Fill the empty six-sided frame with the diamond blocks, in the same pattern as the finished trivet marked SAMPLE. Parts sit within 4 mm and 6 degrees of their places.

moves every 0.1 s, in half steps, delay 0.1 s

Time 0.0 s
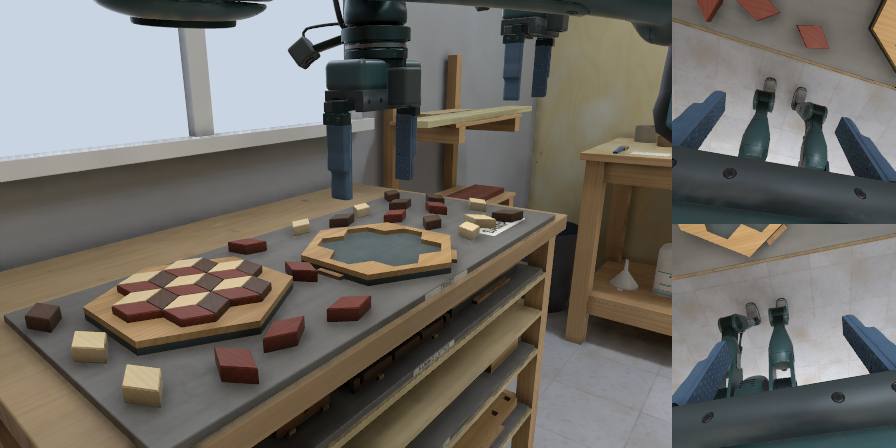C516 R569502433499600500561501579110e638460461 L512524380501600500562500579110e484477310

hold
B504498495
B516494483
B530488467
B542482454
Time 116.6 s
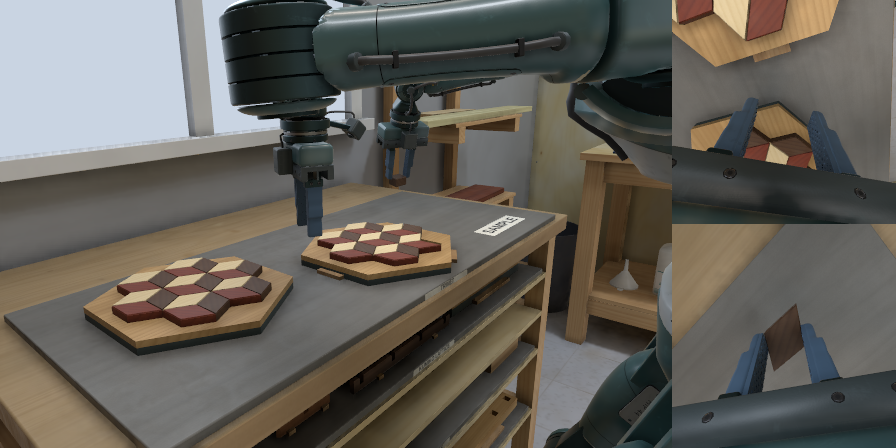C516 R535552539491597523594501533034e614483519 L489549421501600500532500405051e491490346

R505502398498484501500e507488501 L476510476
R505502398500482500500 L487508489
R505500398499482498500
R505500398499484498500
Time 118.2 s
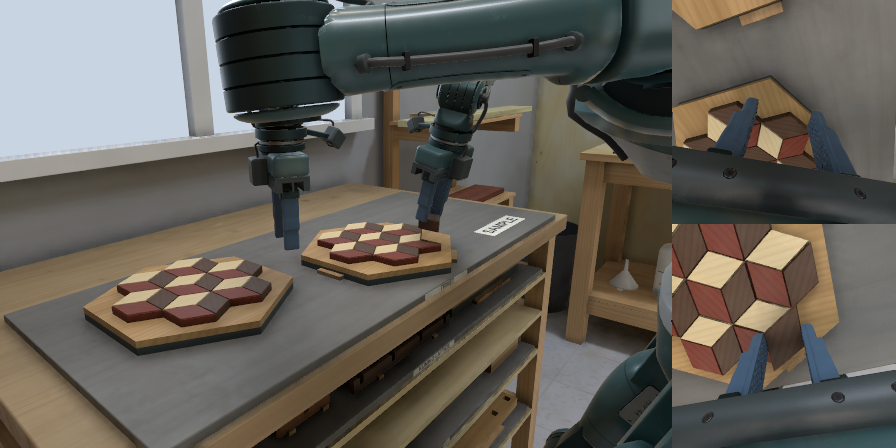C516 R540554456481597515567501574034e590481509 L483551415501600500532500405051e491491341

R502504495500498500500
hold
hold
hold
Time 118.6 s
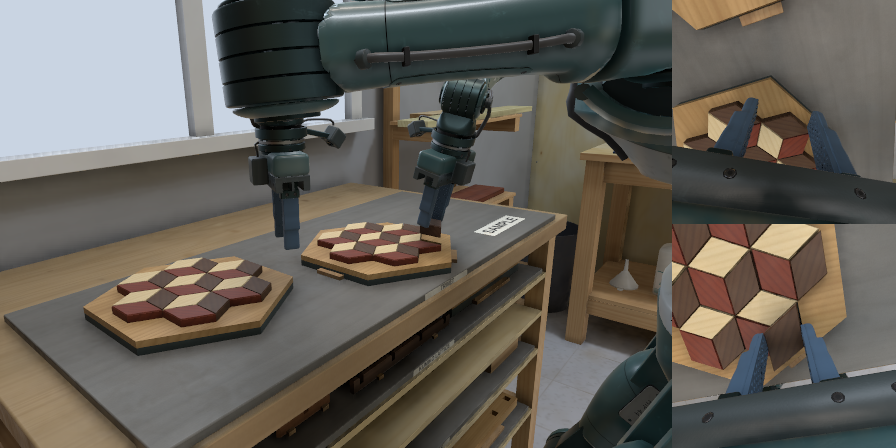C516 R540556454481597515566501575034e589482508 L483551415501600500532500405051e491490341

R501506502
R504514503
R504518503
R501518502500498500500
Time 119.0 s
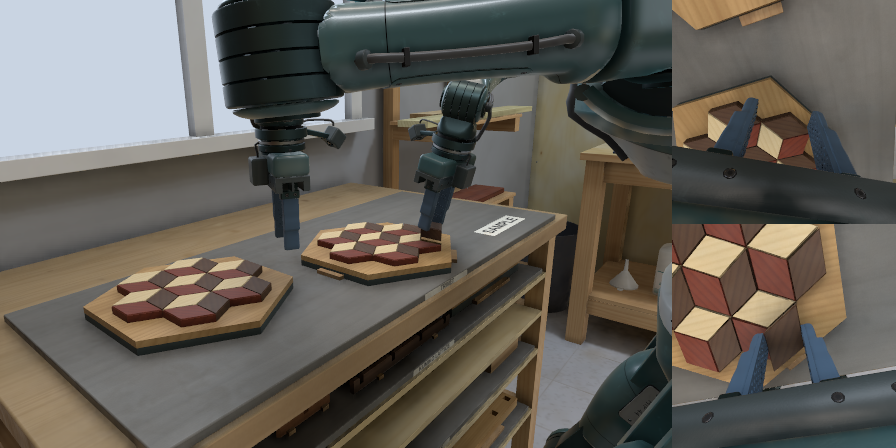C516 R540558454481597515566501575034e589483508 L483551415501600500532500405051e491490341

R498518501
R497516499
R497512499
R500508500
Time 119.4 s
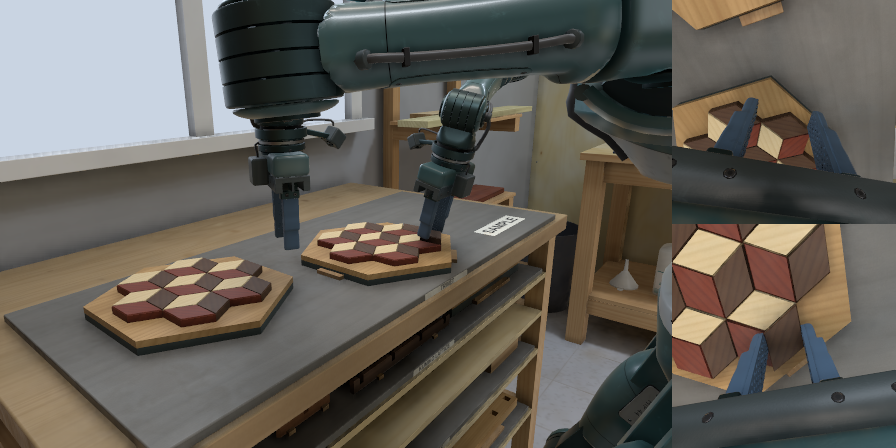C516 R540561454481597515565501576034e589485508 L483551415500600500532500405051e491490341

R500504500
hold
hold
R500500500500500500510
R500500500500500500506
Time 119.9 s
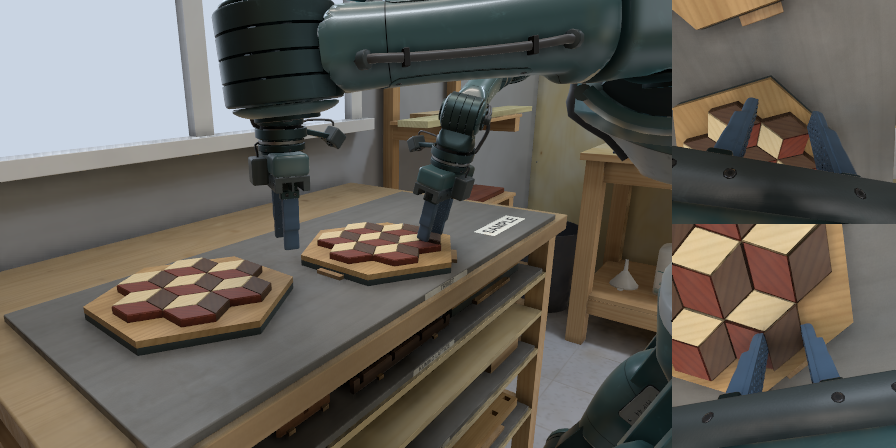C516 R540562454481597515565501576035e589486508 L483551415500600500532500405051e491490341

hold
hold
R500496500
R500478500
R503454501
